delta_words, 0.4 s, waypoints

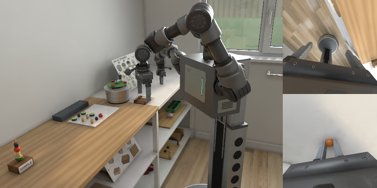R 155 728 2258, 0 100 0, 27 0 -96, 23. L -6 444 1197, 0 100 0, -34 0 94, 110. Base. Camera 743, -1 34 94, 100 4 0

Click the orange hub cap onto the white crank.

R left 6 up 68 near 6 tipaway 0 close 23 L right 0 B500500500
